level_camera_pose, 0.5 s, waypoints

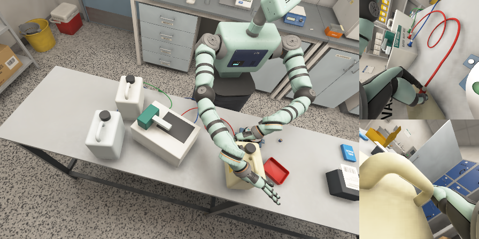R 373 714 139, 27 93 -24, 72 -36 -59, 24, tips 44 88 62, 22 121 81, 4 129 86. L 371 800 353, -4 93 -37, 99 0 -11, 3, tips 12 -28 104, 13 -50 106, 6 -38 53. Base. Camera 853, 9 85 52, 99 -11 0
R593678285527593476572464441024t500500500i500500500m500500500 L593700338496593463599500489003t500500500i500500500m500500500 B500500500

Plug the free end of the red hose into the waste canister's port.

R594679290527593474572463442025t504499500i500501499m500499500 L594700344496593463599500489000t504489497i502512496
